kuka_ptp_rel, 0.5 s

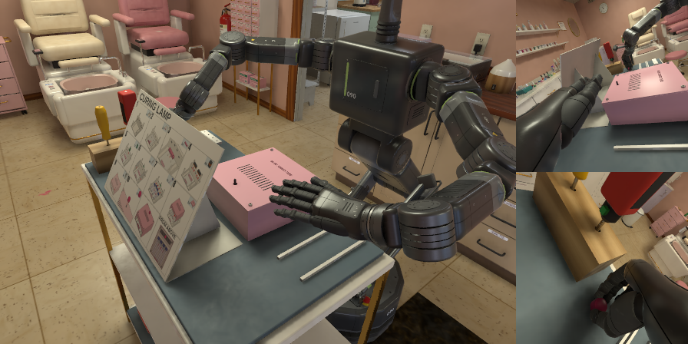R joints 98 47 -109 85 56 -80 103, 587 -375 30, 0 0 -100, 53 -85 0, 15, tips 15 31 124, 19 61 126, 4 62 126, -13 54 122, -28 56 109. L joints 79 47 -60 49 134 -88 -63, 566 294 148, -14 -50 -85, -38 82 -42, 30, tips 55 -104 74, 27 -144 97, 4 -154 102, -18 -145 98, -40 -122 85. Torso joints 243. Base. Camera 975 626 577, -52 -67 -53, -80 60 2

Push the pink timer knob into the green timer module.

R: PTP_REL {A1 5.65, A2 0.24, A3 1.40, A4 6.12, A5 2.79, A6 -4.97, A7 -1.92}
R: GRIP(0.2)
R: SET_thumb({thumb_x -0.1, thumb_y 3.1, thumb_z -2.9})
R: SET_index({index_x -0.4, index_y -2.8, index_z -2.2})
L: PTP_REL {A1 0.03, A2 0.05, A3 0.02, A4 0.04, A5 0.02, A6 -0.02, A7 0.03}
